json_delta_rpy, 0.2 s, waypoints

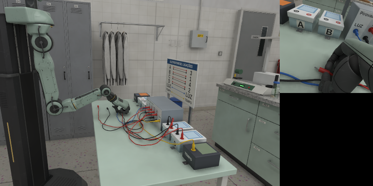R 481 320 -2, -11 35 -93, 96 29 0, 1, tips 23 40 128, 24 68 131, 8 52 90, -13 48 80. Base. Camera 874 -1022 528, -18 95 -25, 98 20 3

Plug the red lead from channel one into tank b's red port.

{"arm": {"position": {"x": 0.4, "y": 0.0, "z": -1.1}, "grip": 0.00, "thumb": {"thumb_x": -1.0, "thumb_y": 4.0, "thumb_z": 0.0}, "index": {"index_x": 0.0, "index_y": -2.0, "index_z": 0.0}, "middle": {"middle_x": 0.0, "middle_y": 0.1, "middle_z": 0.2}, "ring": {"ring_x": 0.0, "ring_y": 0.0, "ring_z": 0.1}}}
